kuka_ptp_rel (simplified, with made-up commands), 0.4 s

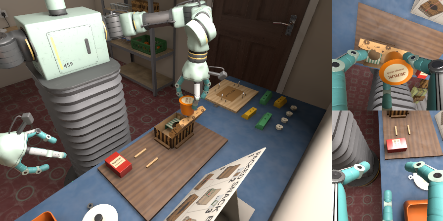R joints 79 74 -84 117 -80 72 -139, 393 -239 191, -1 67 -74, 87 -36 -34, 74, tips 0 -45 147, 38 22 146, -38 23 147. L joints 103 41 -97 93 -113 108 -21, 530 222 246, 0 -4 -100, 78 -62 3, 71, tips 0 41 146, 44 -25 147, -34 -22 148. Torso joints 363. Base. Camera 922 -250 657, -60 53 -60, 67 75 -1

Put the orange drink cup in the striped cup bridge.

R: PTP_REL {A1 -0.01, A2 -0.07, A3 -0.01, A4 -0.13, A5 0.02, A6 0.04, A7 -0.07}
R: GRIP(73.8)
L: PTP_REL {A1 -9.76, A2 9.87, A3 3.46, A4 17.19, A5 -6.96, A6 -4.91, A7 35.46}
L: GRIP(56.7)
